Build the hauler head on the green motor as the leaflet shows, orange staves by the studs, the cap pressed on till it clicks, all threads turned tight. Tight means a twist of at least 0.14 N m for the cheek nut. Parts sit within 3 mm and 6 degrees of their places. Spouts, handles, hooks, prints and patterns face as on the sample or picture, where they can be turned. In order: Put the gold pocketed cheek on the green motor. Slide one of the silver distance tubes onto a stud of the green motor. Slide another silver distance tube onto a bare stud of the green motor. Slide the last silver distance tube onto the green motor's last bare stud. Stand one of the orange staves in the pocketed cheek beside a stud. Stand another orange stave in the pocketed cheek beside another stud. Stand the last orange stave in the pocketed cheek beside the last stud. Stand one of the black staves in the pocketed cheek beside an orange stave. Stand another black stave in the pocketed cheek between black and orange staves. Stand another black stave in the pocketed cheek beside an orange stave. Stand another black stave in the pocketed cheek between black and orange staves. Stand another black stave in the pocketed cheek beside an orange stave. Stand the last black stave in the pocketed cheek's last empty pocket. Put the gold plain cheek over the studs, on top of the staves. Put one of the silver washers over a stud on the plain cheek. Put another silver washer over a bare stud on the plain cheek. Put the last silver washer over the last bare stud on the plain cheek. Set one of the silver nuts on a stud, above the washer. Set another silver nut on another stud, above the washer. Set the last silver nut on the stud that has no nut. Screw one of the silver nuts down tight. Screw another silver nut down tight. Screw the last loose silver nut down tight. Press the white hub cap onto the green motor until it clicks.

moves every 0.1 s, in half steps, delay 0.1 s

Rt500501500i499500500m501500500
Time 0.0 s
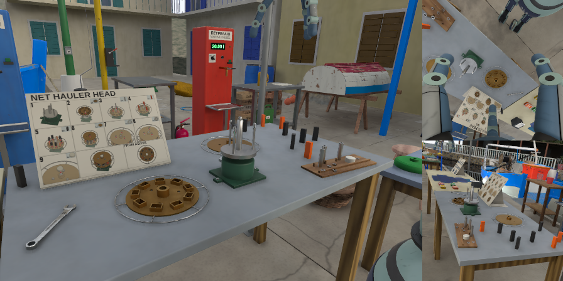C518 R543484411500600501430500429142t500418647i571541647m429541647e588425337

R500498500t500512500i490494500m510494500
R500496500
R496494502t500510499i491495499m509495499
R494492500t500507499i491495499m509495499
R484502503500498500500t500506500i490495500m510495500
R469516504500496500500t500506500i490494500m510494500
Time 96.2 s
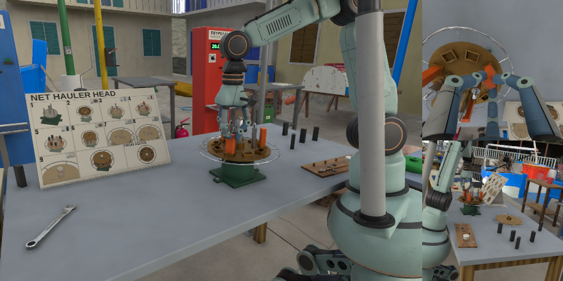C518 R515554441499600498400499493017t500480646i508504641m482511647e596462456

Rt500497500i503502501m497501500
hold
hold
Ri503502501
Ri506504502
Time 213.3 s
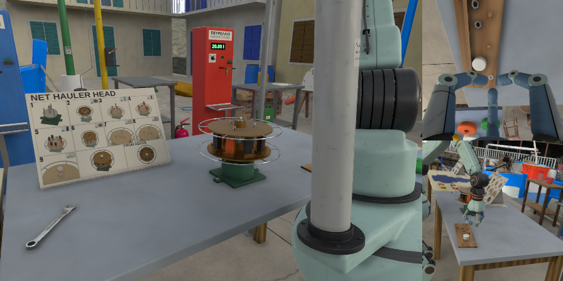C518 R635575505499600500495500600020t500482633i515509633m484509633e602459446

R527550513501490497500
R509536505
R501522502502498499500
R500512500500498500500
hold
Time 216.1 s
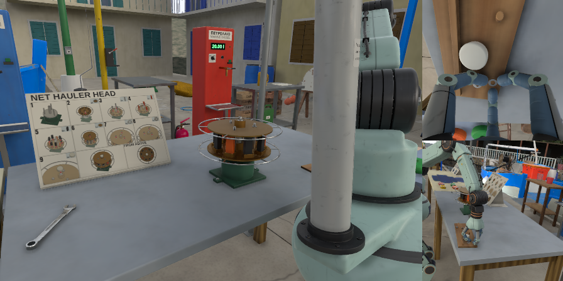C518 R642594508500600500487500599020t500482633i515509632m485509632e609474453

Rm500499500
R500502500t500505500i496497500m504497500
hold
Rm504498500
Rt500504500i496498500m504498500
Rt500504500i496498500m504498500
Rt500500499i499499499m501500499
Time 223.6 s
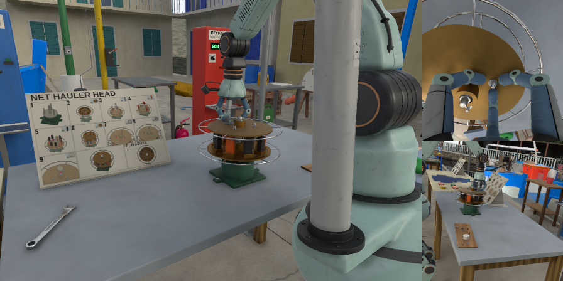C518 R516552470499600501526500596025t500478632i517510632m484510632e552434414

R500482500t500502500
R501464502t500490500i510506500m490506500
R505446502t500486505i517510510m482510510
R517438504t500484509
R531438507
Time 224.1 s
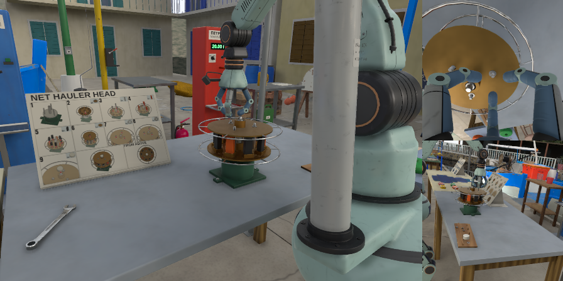C518 R517543471499600501526499596049t500468636i528516638m472517638e555432411

R551450509
R575464514497500499500t500498501
R591482516t500496502
R598500517499502498500t500499500
R603514518
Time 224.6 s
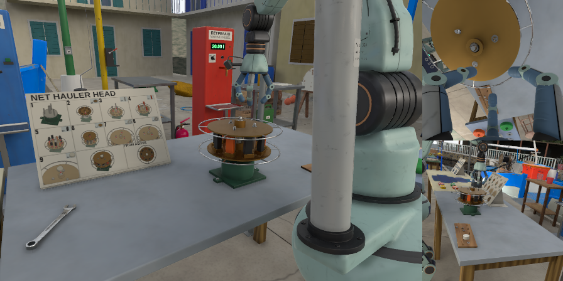C518 R536533474499600500527501596064t500459643i534520642m466520642e563428404

R604524519498500496500t500501499
R601528518
R601530518
R601530518499502498500
R601530518
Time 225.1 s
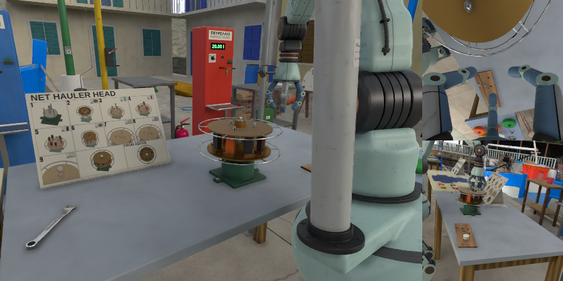C518 R564540479500600499527501596063t500460642i534520642m466520642e567429408

R603530518
R600530516500500496500
R601530518
R601530518499500498500
R601530518499502498500
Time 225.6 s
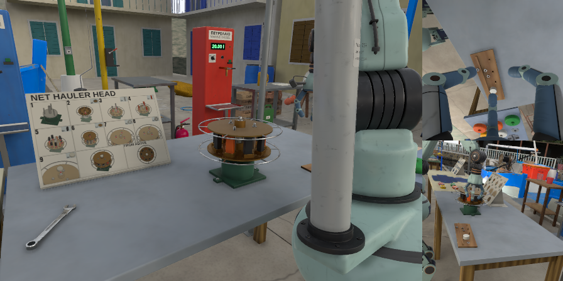C518 R592548484501600498528502596063t500460642i534520642m466520642e575433418

R601532518
R601530518
R601530518498500496500
R600530516
R598530517
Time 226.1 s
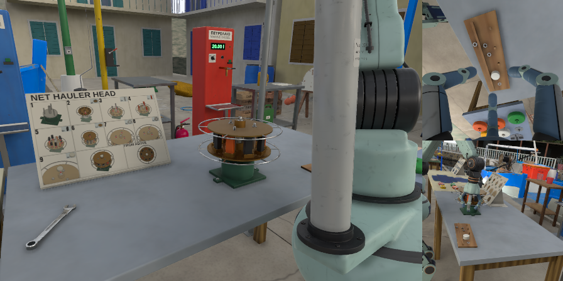C518 R620556490502600496528503596063t500460642i534520642m466520642e588440429

R597534518
R597542518
R591552516499502498500
R580564514498502496500
R560572509
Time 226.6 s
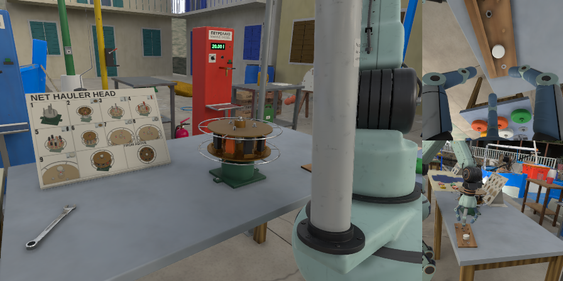C518 R646568494503600496529503596063t500460642i534520642m466520642e604452439

R537570506
R519554505
R507538501
R500522500
R498510501
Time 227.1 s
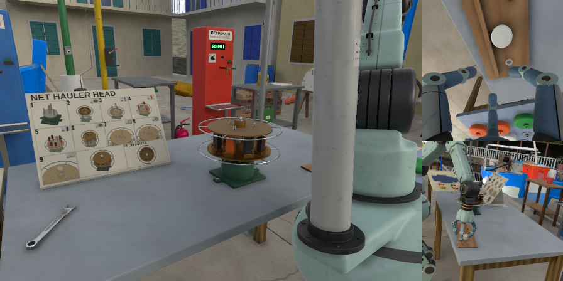C518 R654583496504600495529503596063t500460642i534520642m466520642e612464446

hold
R500500500
hold
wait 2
R500504500
R500508500
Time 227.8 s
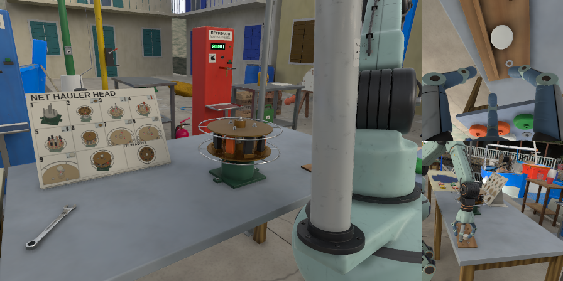C518 R654584496504600496529503596063t500460642i534520642m466520642e612465446

R500510500
R499510498
R499510498
R500510500
R500510500
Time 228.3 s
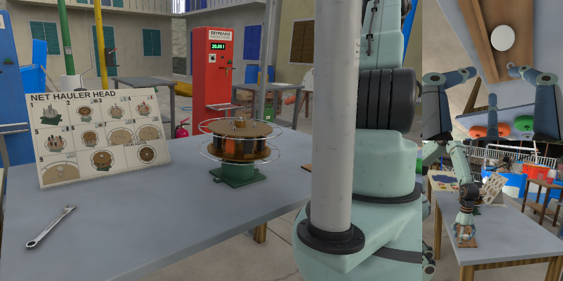C518 R654586496504600496529503596063t500460642i534520642m466520642e613466447

R500510500
R500510500
R500510500
R500510500
R500510500
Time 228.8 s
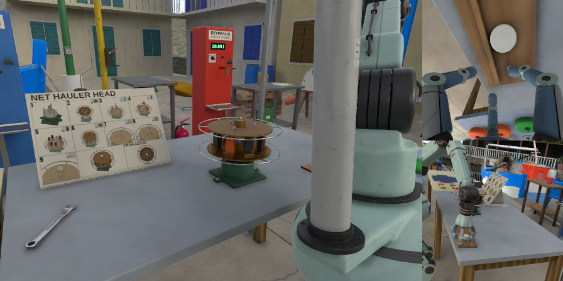C518 R654589496504600496529503596063t500460642i534520642m466520642e613468448

R500510500
R500510500
R500500500
Ri502501501
hold
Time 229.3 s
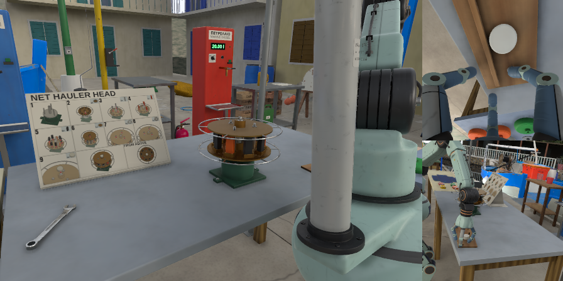C518 R654590496504600496529503596063t500460642i534520642m466520642e614469448

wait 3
R500502500
R499504503
R500504506
R500502511i501501500
R500502515
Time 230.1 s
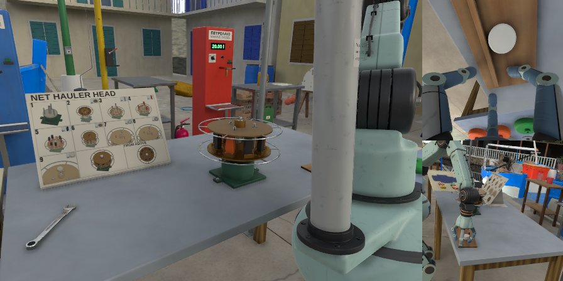C518 R654591496504600496529503596063t500460642i534519641m466520642e614469449

R501502517
R501502517i502502501
R501502513
R501502508
R500500504
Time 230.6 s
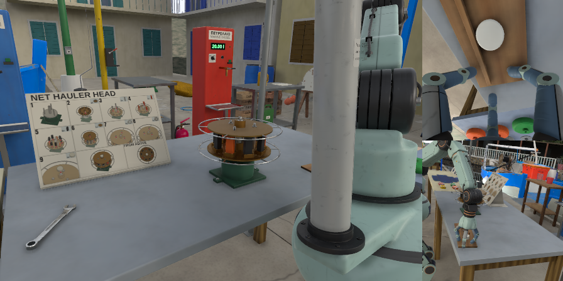C518 R654591500504600496529503596063t500460642i534520641m466520642e614472450

R499490503
R495480504t500502498i496497493m505497493
R477486523504500505500t500509494i489494491m510494491
R461500540508500508500t500512491i489494492m510494492
R468504533507500506500i490494496m509495496
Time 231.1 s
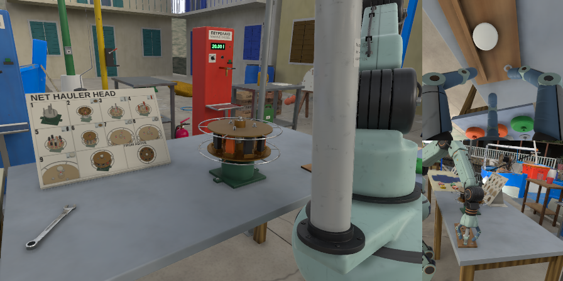C518 R652588503502600497529502596054t500464640i530517636m471517637e612471450

R487502514i492495498m506496498
Rt500502499i495497499m505497499
Rt500503500i496497500m505497500
Rt500505500i496497500m505498500
Rt500506500m504498500
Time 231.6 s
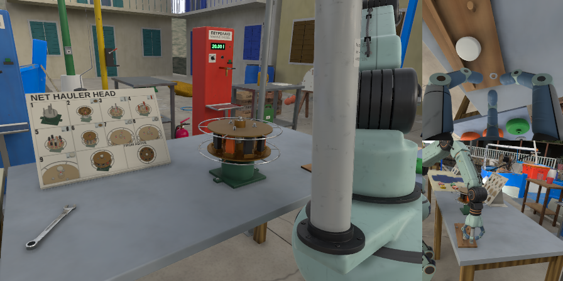C518 R648588508500600500529500596031t500474633i519511632m481511633e611472451

Rt500505500i498499500
Rt500504500m501499500
Rt500500499i498499499m502498499
R498502501t500501500i499500500m500499500
R499506503t500502500m499500500
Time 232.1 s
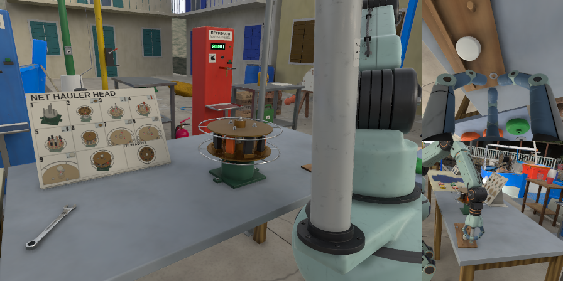C518 R648588508500600500529500596021t500480632i515509632m485508632e611472451

R499508503t500502500m499501500
R499506503
R500506500
R500508500
R500510500
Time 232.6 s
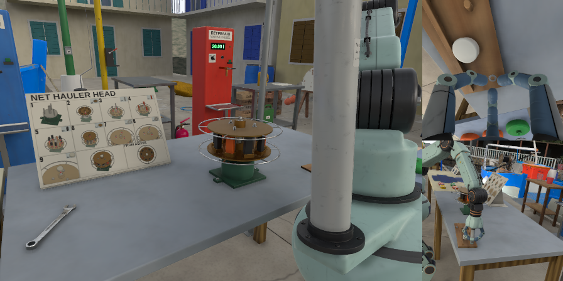C518 R647590508500600500529500596020t500482632i515509632m484509632e611473452

R500510500
R500510500
R500510500
R500510500
R500510500
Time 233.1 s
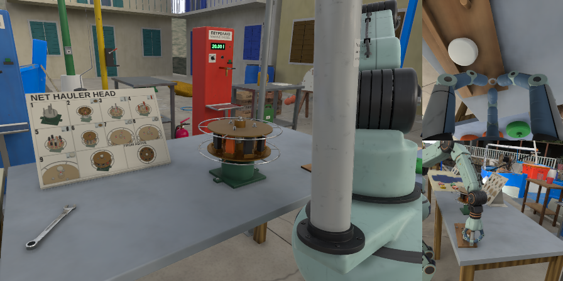C518 R647593508500600500529500596020t500482632i515509632m484509632e611474453

R500510500
R500510500
R500500500i501500501
Rm500500501
hold
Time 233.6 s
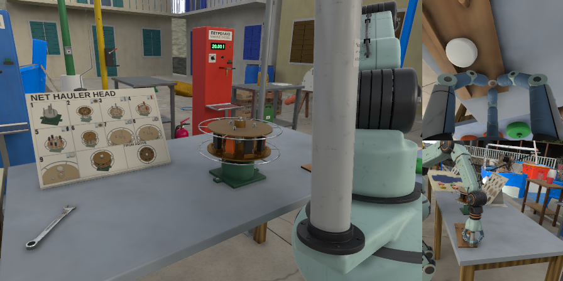C518 R647594508500600500529500596020t500482632i515509632m484509632e612475453

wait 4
R500502500t500505500i496498500m504498500
hold
Ri496498500m504498500
Rt500504500i496498500m504498500
Rt500504500i496498500m504498500
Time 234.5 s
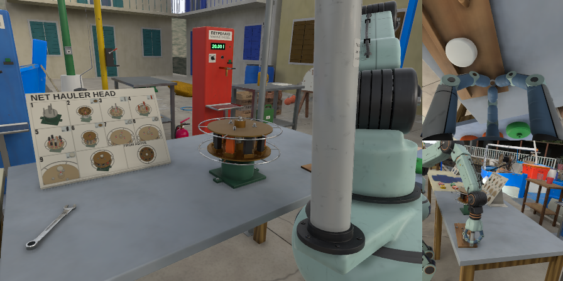C518 R647594508500600500529500596012t500487632i512507632m488507632e612475453

Rt500499500i499500500m500499500
Rt500501498i497498497m503498497
Rt500502497i495497496m505497496
Ri496498497m504498497
hold
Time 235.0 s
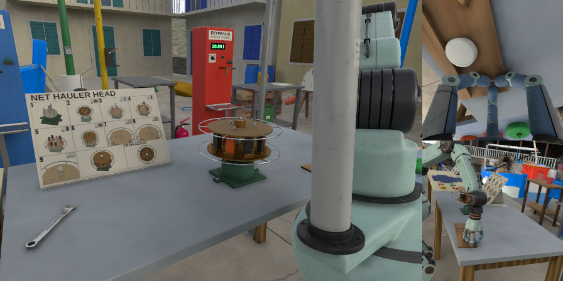C518 R647594508500600500529500596010t500487632i511506632m489506632e612475453

hold
R500488500
R500470500
R495450498
R487436495
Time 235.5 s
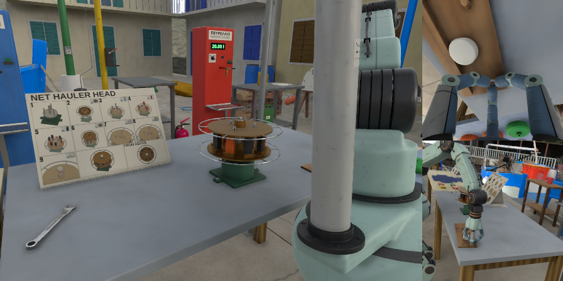C518 R647591508500600500529500596010t500487632i511506632m488506632e611473452

R470420486
R453414481
R435420473
R421432466
R412446461
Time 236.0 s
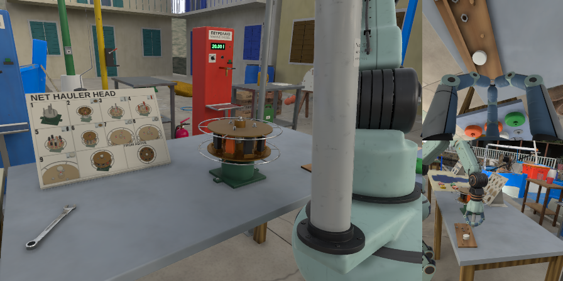C518 R637570504500600501529499596010t500487632i511506632m488506632e602456444

R408456461498498501500
R405464460
R404468458
R402470457
R404472458
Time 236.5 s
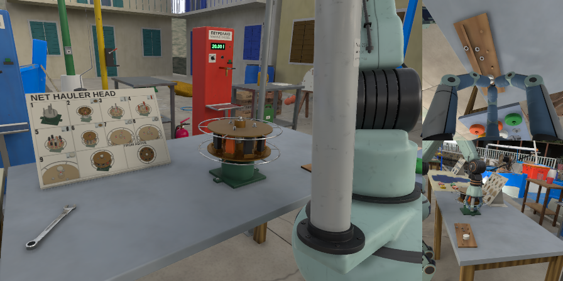C518 R612558492500600500528499596010t500487632i511506632m488506632e586441431

R402472459i497497497
R402470459
R402470459
R404472458501498502500
R402472459
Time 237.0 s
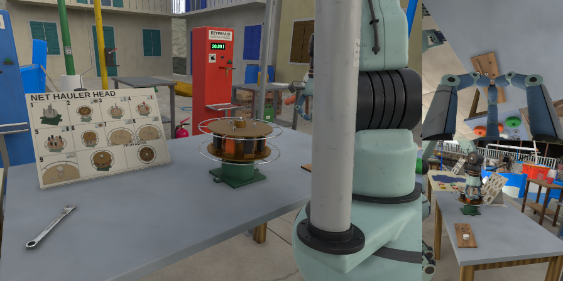C518 R585550480501600500528499596010t500487632i511506632m489506632e573431415

R402470459
R402470457
R402470457
R400472459
R400472459
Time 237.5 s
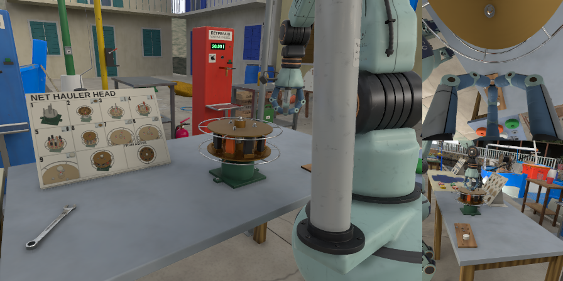C518 R559542468500600501528499596010t500487632i511506632m489506632e568426400

R402472459498498501500
R402474459
R403486460
R406500462
R421518468
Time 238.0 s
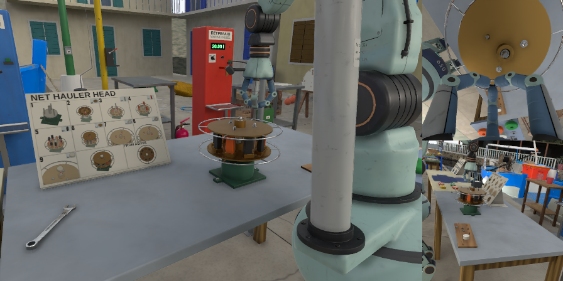C518 R532536456501600501527499596010t500487632i511506632m489506632e566425393

R445532478
R467540488
R482540494
R491536495
R497526497
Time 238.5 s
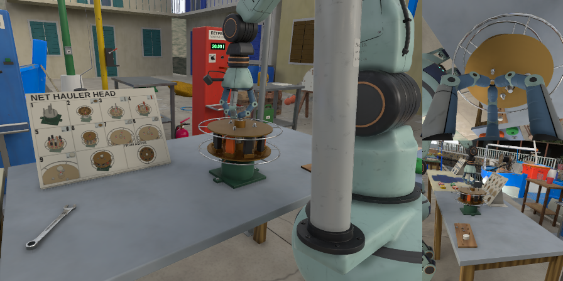C518 R519544450500600501527499596010t500487632i511506632m489506632e561427398

R498514501
hold
hold
hold
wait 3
R500504500
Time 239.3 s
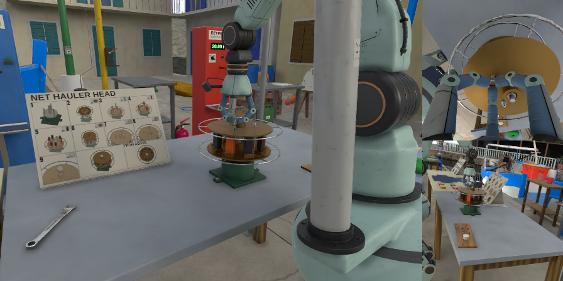C518 R518548450500600500527500596010t500487632i511506632m489506632e559428400

R500508500
R501510502
R501510502
R500510500
R500510500
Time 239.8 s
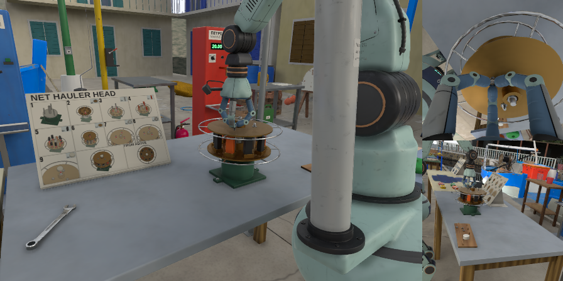C518 R518550450500600500527500596010t500487632i511506632m489506632e558428401

R500510500
R500510500
R500508500t500502499i498499499m502498499
Rt500500501i499500500m501500500
R500502500t500498500i502501500m498501500
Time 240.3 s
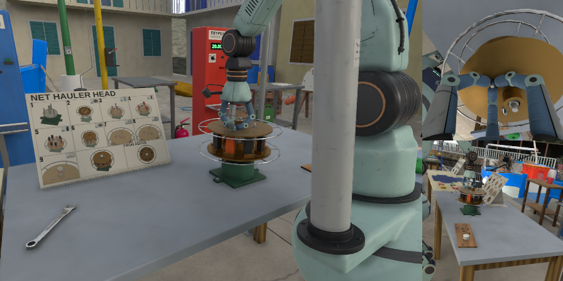C518 R518552450500600500527500596010t500487632i511506632m489506632e557429402

Rt500495500i504502500m496502500
Rt500493500i506503500m494503500
hold
Ri503502500
Rm499501500
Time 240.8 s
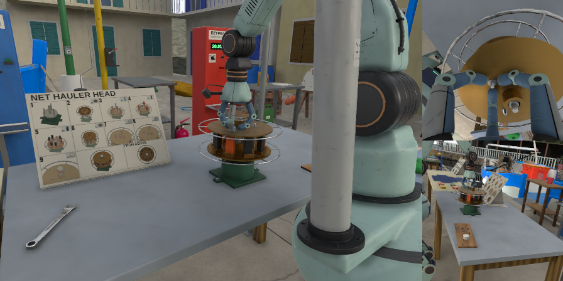C518 R518553450500600500527500596022t500480632i516509632m483509632e557429403

hold
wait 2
R500486500
R500472500t500504500i497499500m503498500
R503462501t500503499i498499499m503499499
R508458503500502500500t500503500i498499500m502499500
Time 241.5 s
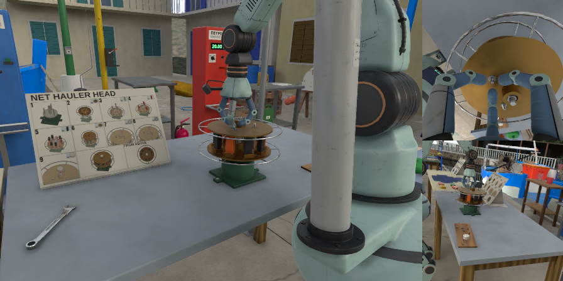C518 R518548450500600501527500596021t500481633i516509632m484509632e559428401

R520458507t500501499i498499499m502499499
R533460512500504500500t500499501i501500501m499500501
R556472520500506500500t500501499i498499499m502498499
R578482526500506500500t500499501i501500501m499500501
R594494532500506500500t500502499i498499499m503499499
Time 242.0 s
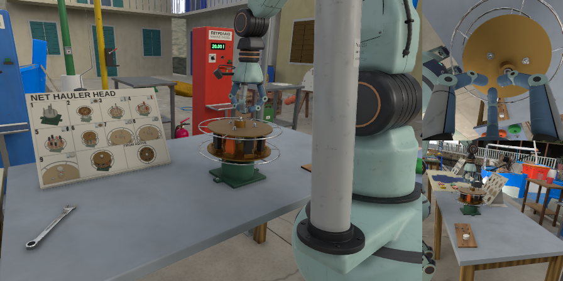C518 R528539453499600501530500595017t500483632i514508632m486508632e565425394

R599506534499506498500t500503499i496498498m504498498
R596510533499506498500t500501501i500500501m500500501
R599510534499506498500t500499501m498501501
R601510534501506497500
R601512534501506497500
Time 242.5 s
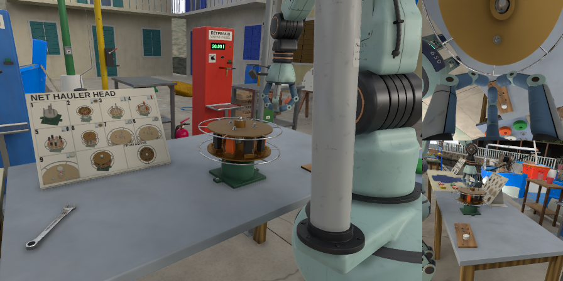C518 R555540463499600500536501593016t500484633i514508632m487508632e568425395

R599514534501506497500
R600516536499506498500
R599520534499506498500
R599526534501508497500
R596532533501508497500
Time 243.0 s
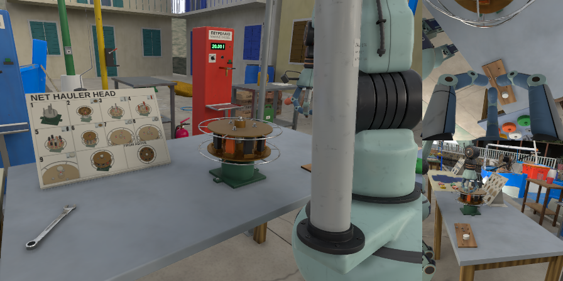C518 R582544472499600500541501591017t500483633i514508633m486508633e571427405

R594540532501506497500
R587552531501506497500
R580562529502506499500
R571572524500506500500
R562582519499506498500
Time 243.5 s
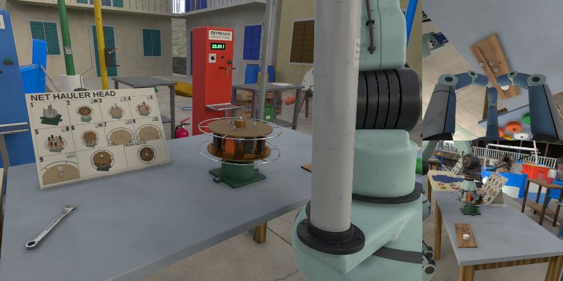C518 R606557481499600500547500588017t500483633i514508633m486508633e581434421

R548592517501506497500
R535596511501506497500
R520584507501506497500
R510568502502504499500
R503546501502502499500
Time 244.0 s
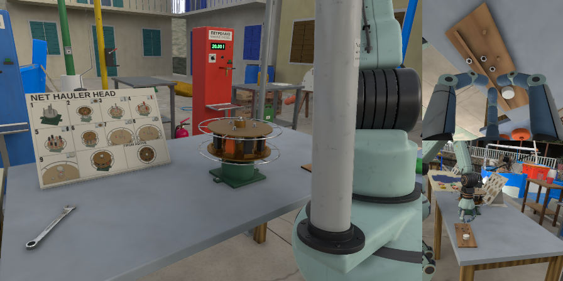C518 R616581484500600499552501585017t500483633i514508633m486508633e592448438

R500528500500502500500
R498514501
R500506500
hold
hold
hold
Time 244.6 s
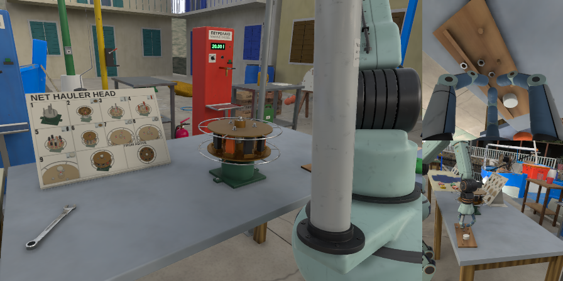C518 R617586485500600500553500585017t500483633i514508633m486508633e594452443

R500506500
R500512500
R500524500
R500534500
R499528498
R500514500
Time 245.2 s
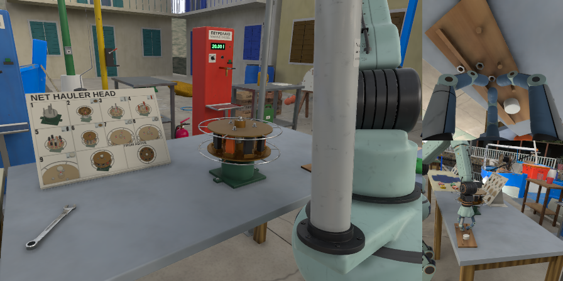C518 R617591485500600500553501585017t500483633i514508633m486508633e595455445

R500506500
R500502500
hold
Rt500503499i497498498m503498498
Rt500503500i498499500m502499500
Rt500502499i497499499m502499499
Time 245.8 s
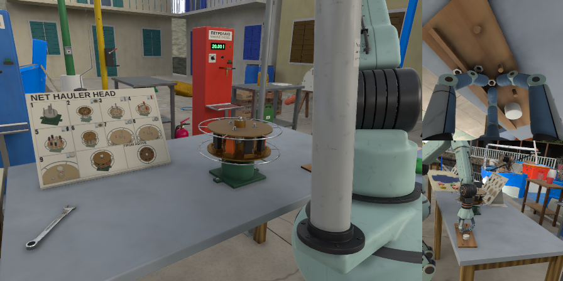C518 R617593485500600500553500585016t500484632i514508632m486508632e595457446

Rt500499501i501500501m499501501
R502500504t500502499i498499499m502499499
R505502507t500499500i500500501m500500501
R506502510t500502499i497498499m503498499
R506500510t500500501i501500501m500500501
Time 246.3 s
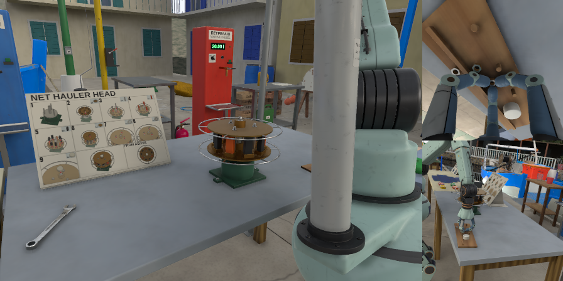C518 R617594486500600500553501585012t500486632i512507632m488507632e595457447

R506500510
R506502510
R506502508
R506500508t500496500i504503500m496502500
R505496507
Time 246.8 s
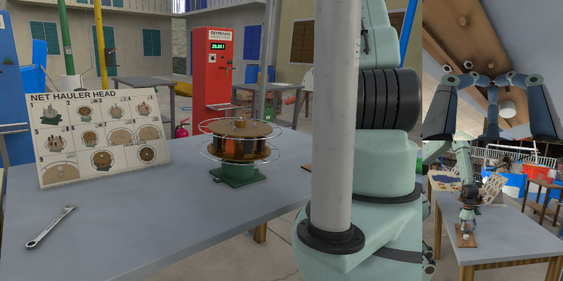C518 R619594488500600500553501585012t500486633i512507633m488507633e596459448

R501490502i503502500
R498482496
R495480493
R498486494
R500494500
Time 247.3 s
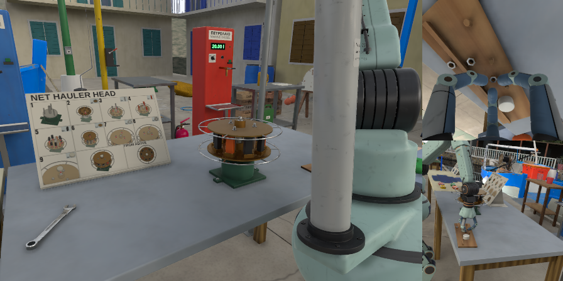C518 R619590488500600500553500585020t500482633i516509633m485509633e596456446

hold
hold
hold
R500508500t500499500
R501516502
R501516502
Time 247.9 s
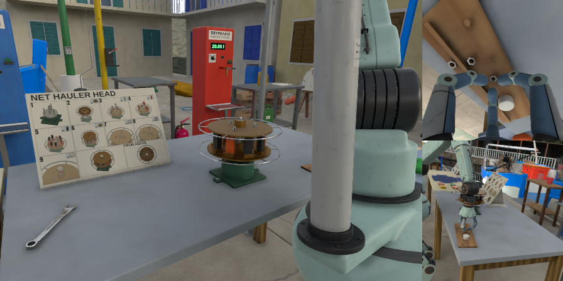C518 R619590488500600500553500585020t500482633i516509633m485509633e596456446

R501512502
R500510500
R500506500
hold
hold
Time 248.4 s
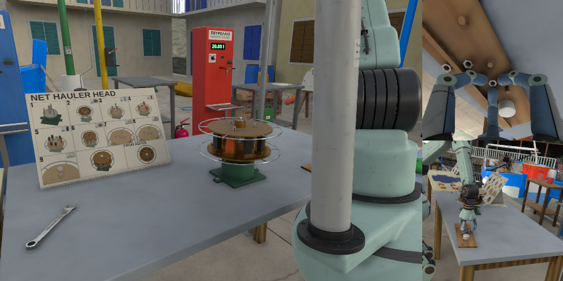C518 R619594488500600500553500585020t500481633i516509633m485509633e596459448

Rt500505500i495497500m504498500
hold
Rt500505500m504498500
Rt500505500i495497500m504497500
Rt500504500i495497500m504497500
Rt500500499i499499499m501500499
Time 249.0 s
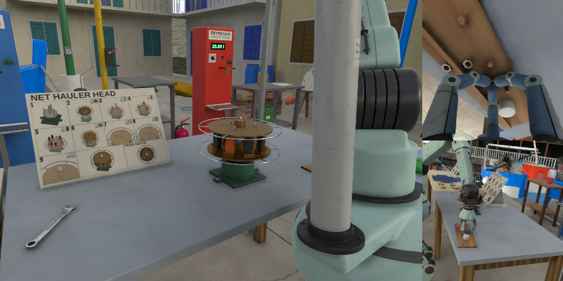C518 R619593488500600500553500585010t500487633i511506633m489507633e596459448

Rt500502498i497498497m504498497
Rt500503497i495497495m505498495
Ri496498497m504498497
Rm504497497
Ri495497496m505497496
Rt500504497i494496496m506496496
hold
R500494500
